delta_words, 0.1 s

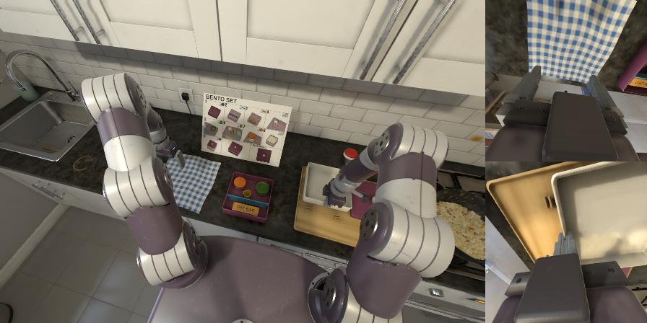R 353 761 333, 0 100 0, 28 0 96, 2. L -299 661 470, 0 100 0, 97 0 -25, 94. Base. Camera 828, 0 81 58, 100 0 0

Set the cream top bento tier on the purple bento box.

R left 25 up 37 near 6 close 2 L up 1 near 1 tipaway 0
